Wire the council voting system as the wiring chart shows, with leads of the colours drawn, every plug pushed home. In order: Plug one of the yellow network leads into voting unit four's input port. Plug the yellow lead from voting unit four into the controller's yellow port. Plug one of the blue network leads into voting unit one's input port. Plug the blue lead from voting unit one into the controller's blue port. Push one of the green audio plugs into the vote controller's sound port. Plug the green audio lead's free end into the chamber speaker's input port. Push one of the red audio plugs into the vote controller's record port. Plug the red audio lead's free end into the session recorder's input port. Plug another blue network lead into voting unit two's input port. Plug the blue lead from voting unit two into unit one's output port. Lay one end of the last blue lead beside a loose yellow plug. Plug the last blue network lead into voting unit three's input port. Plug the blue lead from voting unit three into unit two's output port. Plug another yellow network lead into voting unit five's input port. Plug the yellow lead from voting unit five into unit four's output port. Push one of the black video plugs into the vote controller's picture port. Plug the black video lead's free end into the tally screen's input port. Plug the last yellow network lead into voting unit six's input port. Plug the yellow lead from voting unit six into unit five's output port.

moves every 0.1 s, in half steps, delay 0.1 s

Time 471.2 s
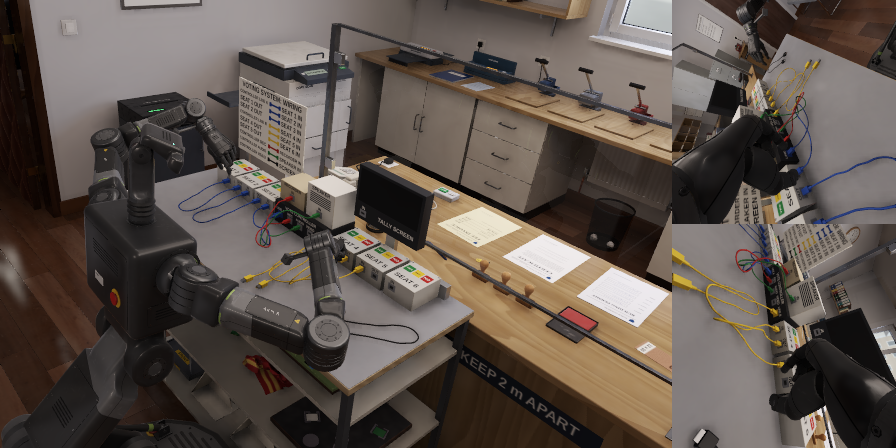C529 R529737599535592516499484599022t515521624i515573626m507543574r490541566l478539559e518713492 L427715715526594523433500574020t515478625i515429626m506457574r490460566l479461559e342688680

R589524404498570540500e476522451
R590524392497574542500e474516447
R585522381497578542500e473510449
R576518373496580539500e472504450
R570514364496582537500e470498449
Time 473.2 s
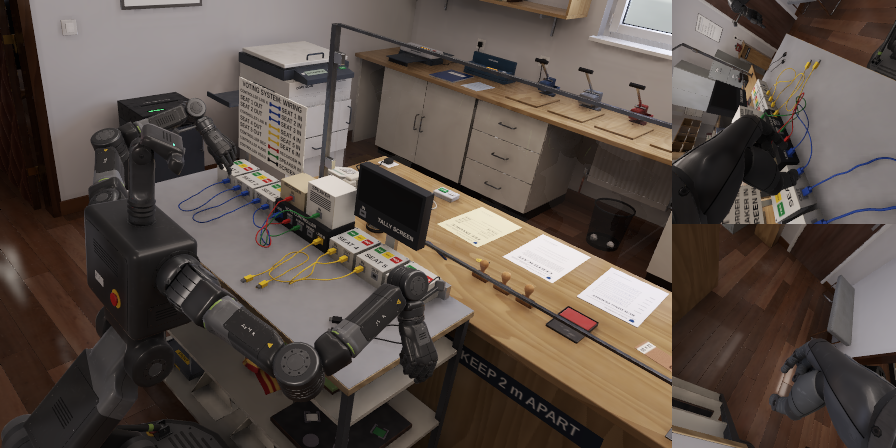C529 R571733506482597516558523422022t515521624i515573626m507543574r490541566l478539559e507707470 L427715715526594523433500574020t515478625i515429626m506457574r490460566l479461559e342688680

R507480459483578496500
R510478448480590493500e507394515
R511476444478598489500e491314530
R510472448475598487500e496324539
R512470449473598483500e499340546
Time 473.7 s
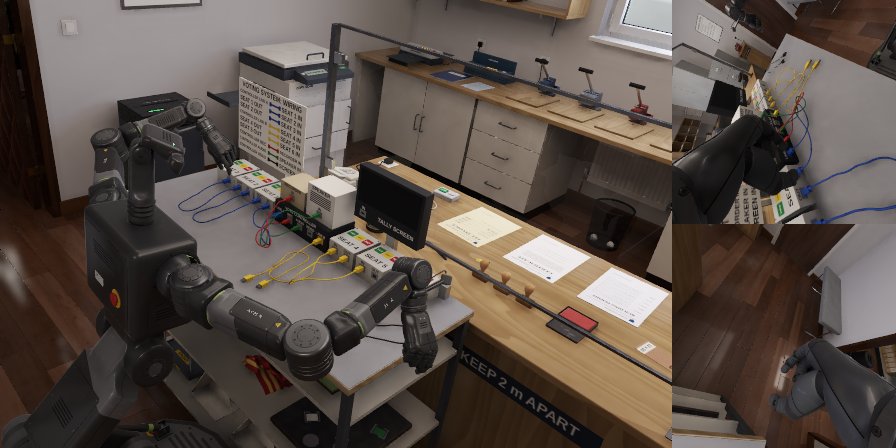C529 R572733512484598515544521412022t515521624i515573626m507543574r490541566l478539559e510695475 L427715715526594523433500574020t515478625i515429626m506457574r490460566l479461559e342688680

R510474441471598482500e499368546
R511464444471590479500e501390547
R507470459474574481500e503426544
R502484487484546488500e511464540
R499506512491520496500e513496529
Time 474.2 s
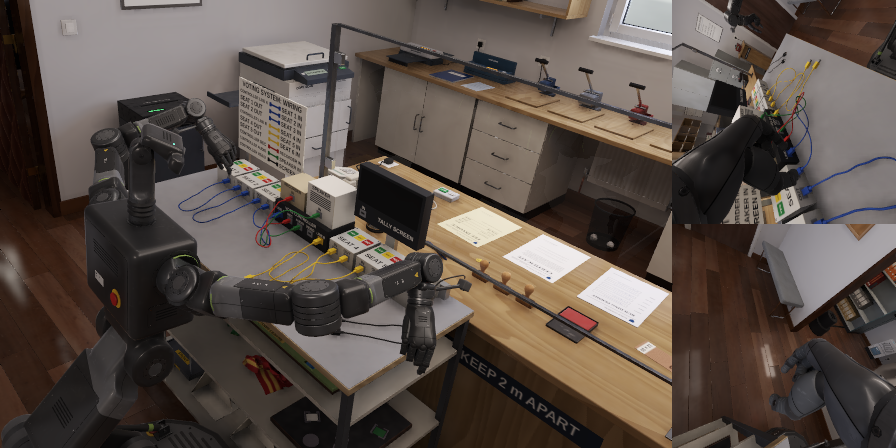C529 R574731507499600503494503400022t515521624i515573626m507543574r490541566l478539559e512678485 L427715715526594523433500574020t515478625i515429626m506457574r490460566l479461559e342688680

R500510514494512498500e512506521
R499506512496508499500
R499504509498506499500
hold
hold
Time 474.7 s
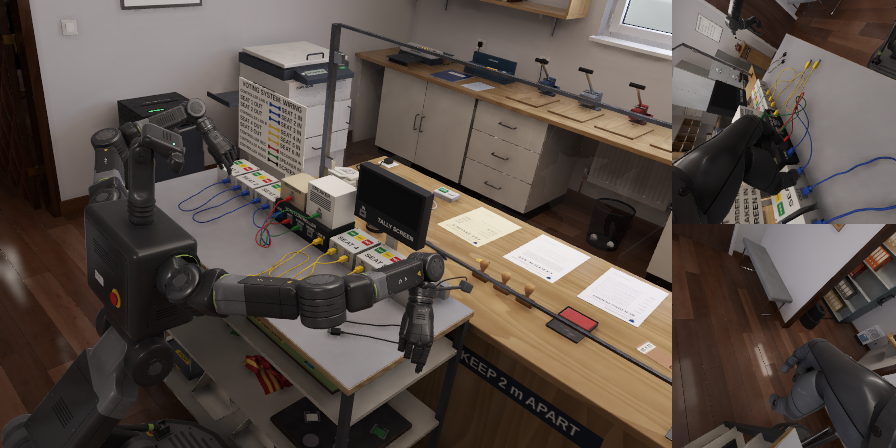C529 R575733510500600500488500401022t515521624i515573626m507543574r490541566l478539559e514679489 L427715715526594523433500574020t515478625i515429626m506457574r490460566l479461559e342688680

R497498500500500500500
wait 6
R497498500
hold
hold
hold
R498510499t500501500i500499500
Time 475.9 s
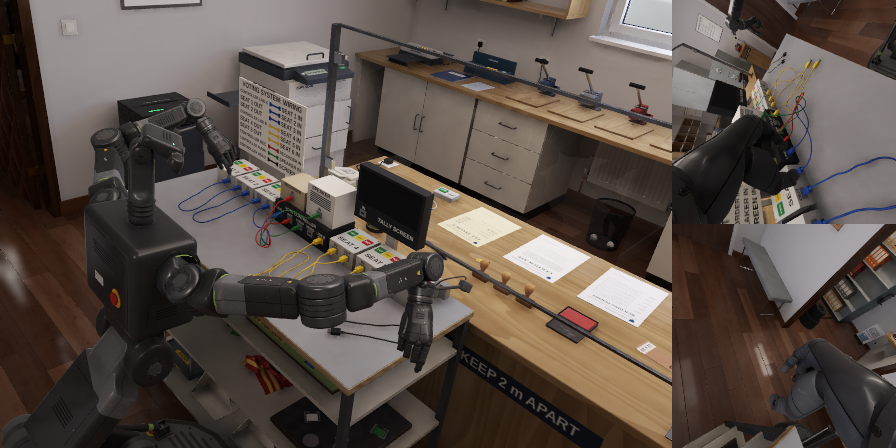C529 R574733510500600500488500401022t515521624i515573626m507543574r490541566l478539559e514679489 L427715715526594523433500574020t515478625i515429626m506457574r490460566l479461559e342688680

R498522499
R498536499e507524497
R498544499e507526497
R500550497e506522499
R498550499500500500500e506520502
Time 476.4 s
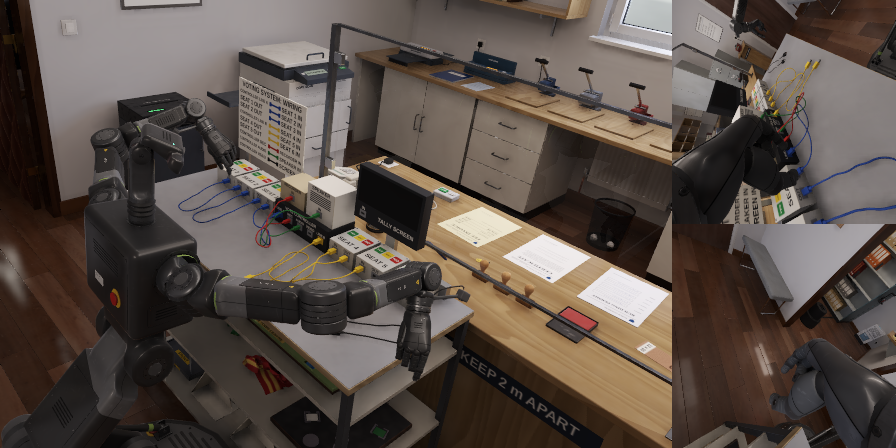C529 R575743510500600500488500401021t515522624i515572626m507543574r490541566l478539559e515684489 L427715715526594523433500574020t515478625i515429626m506457574r490460566l479461559e342688680

R497542500e504518501
R497532500e506518502
R498518499e503512500
R500510497e501510498
Re500506497
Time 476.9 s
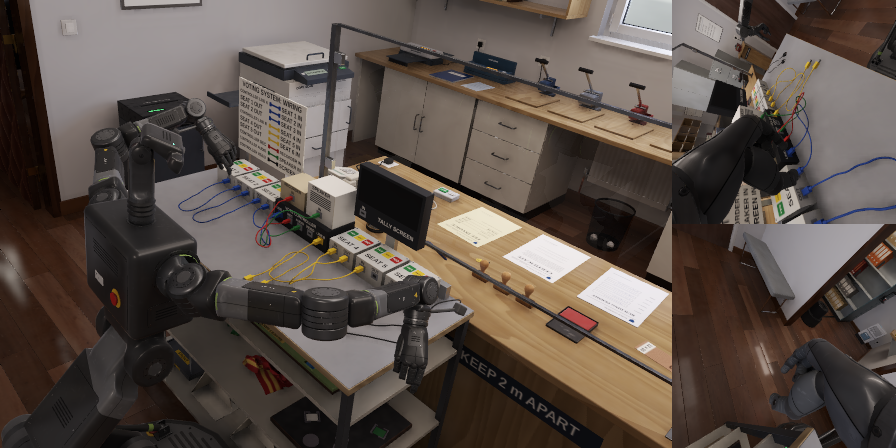C529 R575750510500600500488500401021t515522624i515572626m507543574r490541566l478539559e516688489 L427715715526594523433500574020t515478625i515429626m506457574r490460566l479461559e342689680

hold
hold
hold
hold
B500503500
B500510500
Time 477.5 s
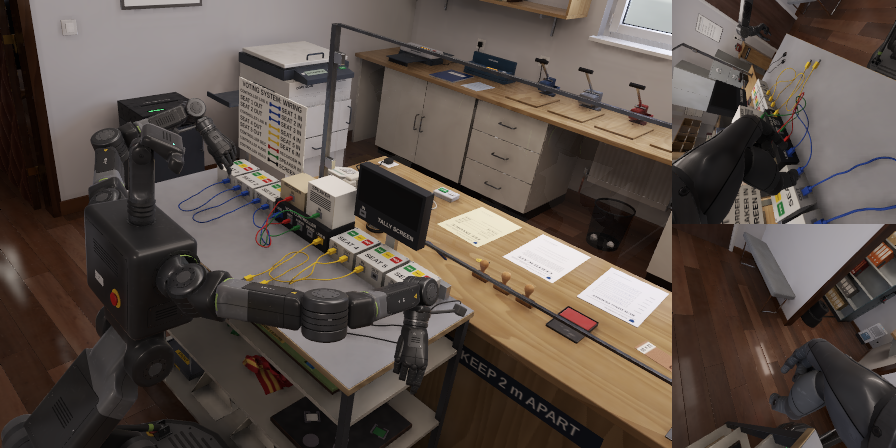C529 R575751510500600500488500401021t515522624i515572626m507543574r490541566l478539559e516688489 L427715715526594523433500574020t515478625i515429626m506457574r490460566l479461559e342688680

B500520500
L492500504500500500500 B499531501
B499541501
B499550501
B499557501
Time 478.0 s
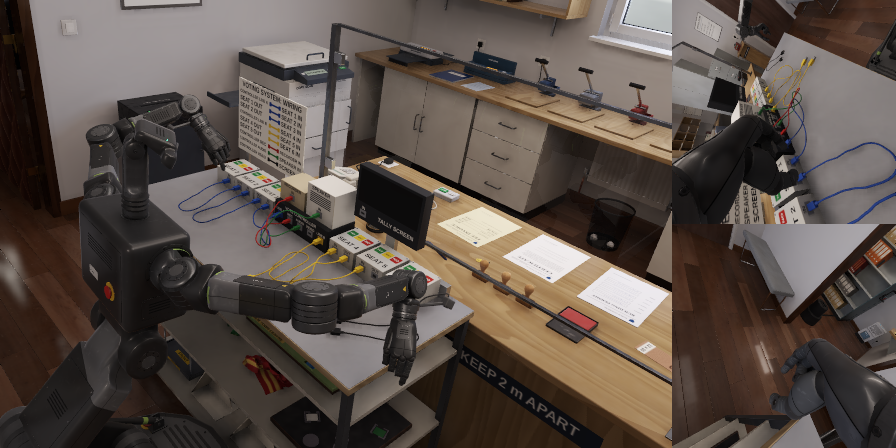C529 R565751521500600500489500401021t515522624i515572626m507543574r490541566l478539559e504688502 L416715726525594523433500574020t515478625i515429626m506457574r490460566l479461559e329689693

B499562501
B499564501
B499565501
B499564501
B499562501
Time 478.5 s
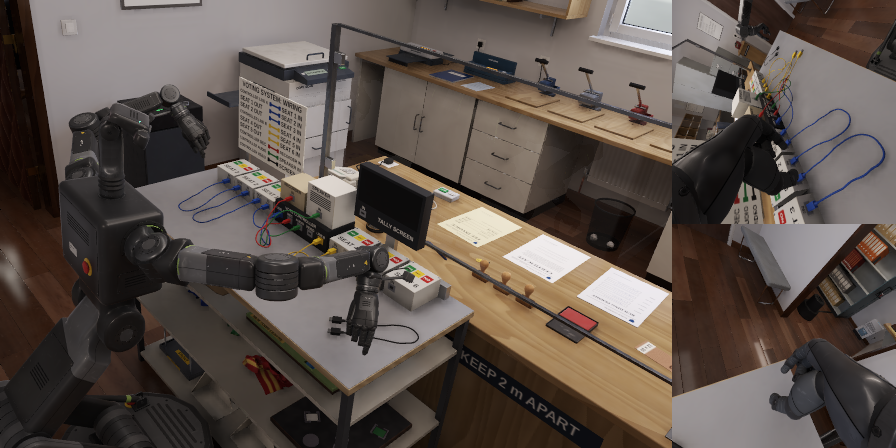C529 R542750546500600500489500401021t515522624i515572626m507543574r490541566l478539559e482688527 L393715750525594523433500574020t515478625i515429626m506457574r490460566l479461559e306688718

B499556501
B499549501
B500541501
B500532501
B500521500
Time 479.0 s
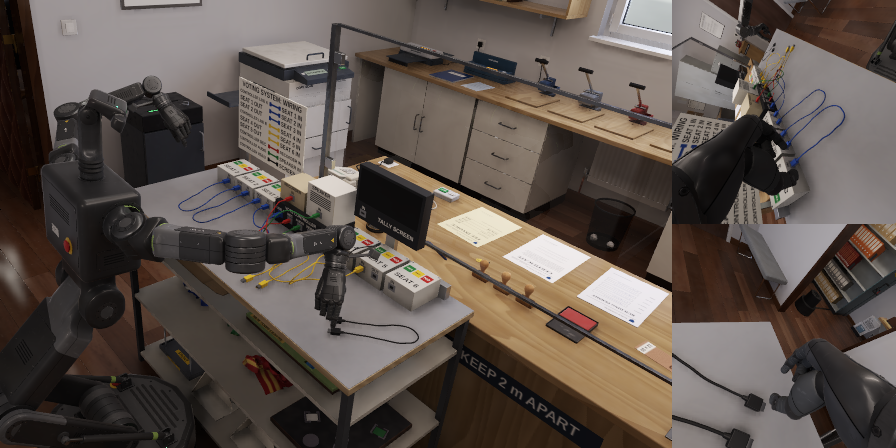C529 R524750567500600500489500401021t515522624i515572626m507543574r490541566l478539559e465688546 L374715770525594523432500574020t515478625i515429626m506457574r490460566l479461559e289688735

B500511500
hold
hold
hold
hold
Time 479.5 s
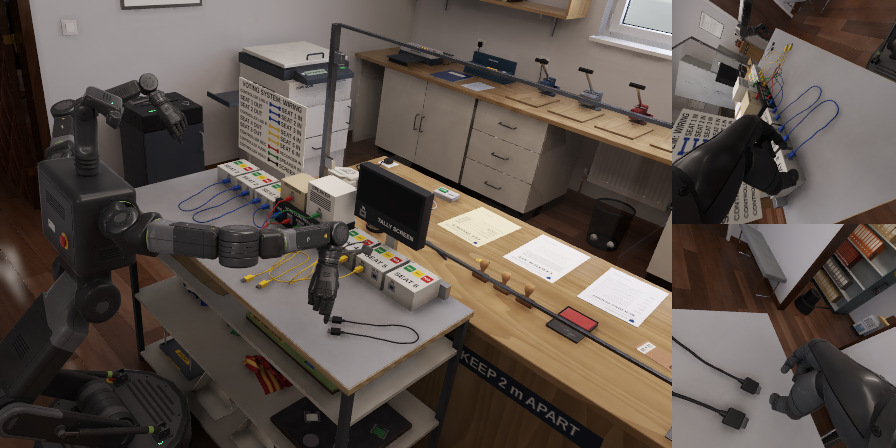C529 R522751569500600500489500401021t515522624i515572626m507543574r490541566l478539559e463688548 L372715773525594523432500574020t515478625i515429626m506457574r490460566l479461559e287688737

hold
R506508502
R518524503500498500500
R529538504500496500500
R534544504500494500500e514526532 Le498500499
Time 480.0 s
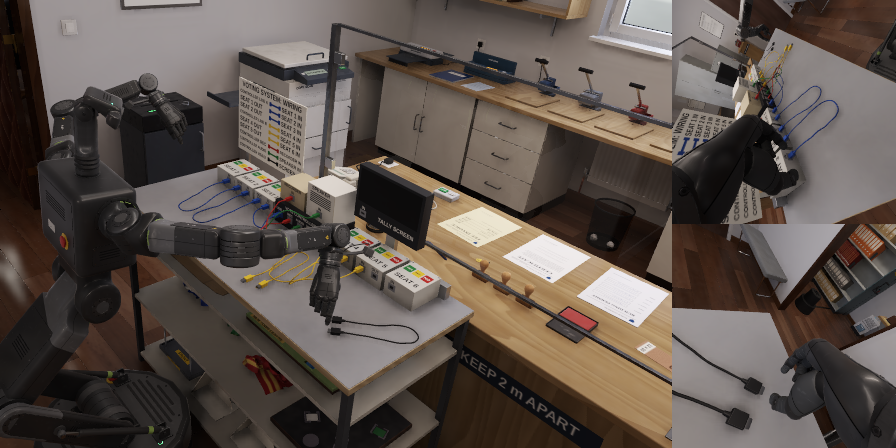C529 R524754570500600500490500400021t515522624i515572626m507543574r490541566l478539559e465689552 L371715773525594523432500574020t515478625i515429626m506457574r490460566l479461559e287688737

R527544504
R516540502
R507528500
R501518498
R498508499
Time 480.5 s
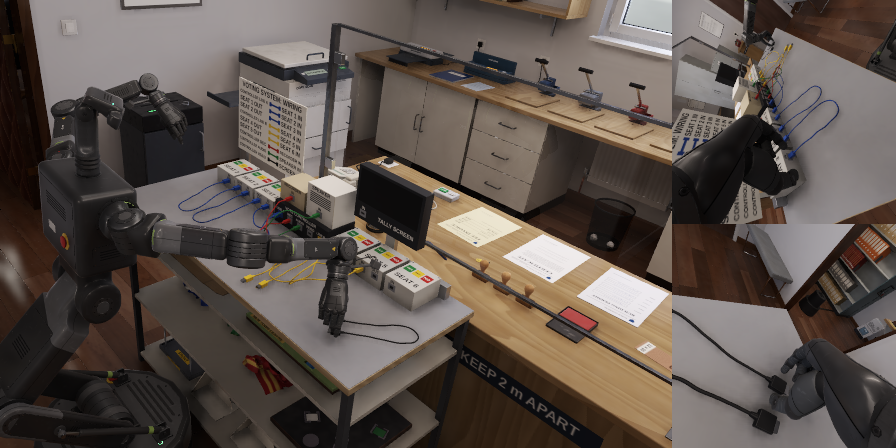C529 R529764571499600500492500400021t515522624i515572626m507543574r490541566l478539559e467694556 L372715773525594523432500574020t515478625i515429626m506457574r490460566l479461559e287688737

hold
hold
Rt500503500i500497500
Rt500505500i500494500
hold
Rt500504500i500494500
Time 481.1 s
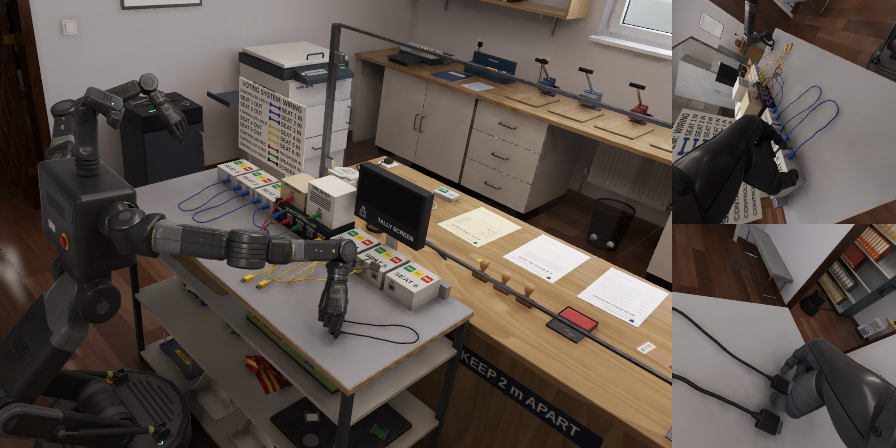C529 R529765571500600500492500400016t515525624i515569626m507543574r490541566l478539559e467694556 L372715773525594523432500574020t515478625i515429626m506457574r490460566l479461559e287688737

Rt499504500i500494500
Rt499504500i500493500
Rt500504500i501493500
Rt500502500
Rt501506498i502491497
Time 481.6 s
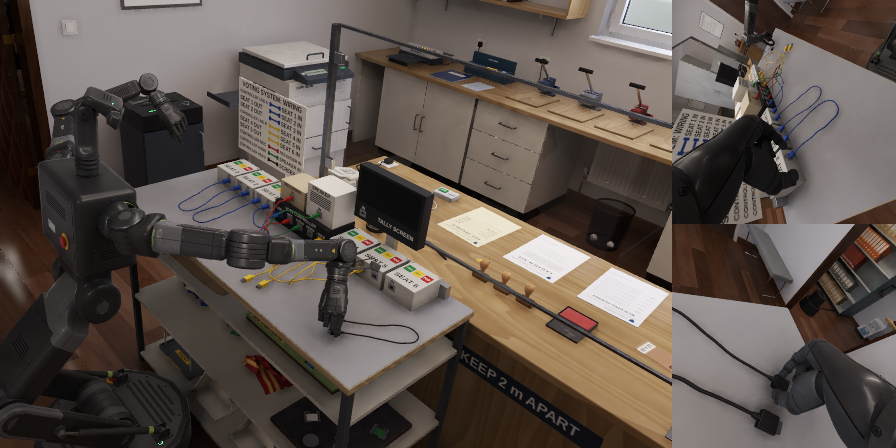C529 R529765571500600500492500400009t515530625i515563627m507543574r490541566l478539559e467694556 L371715773525594523432500574020t515478625i515429626m506457574r490460566l479461559e287688737

Rt501512496i502486495m500500497r500500497l501500498
Rt502518494i503482493
Rm500500497r500500497l501500497
Rt502518495m500500497r500500497
Rm500500497l500500498
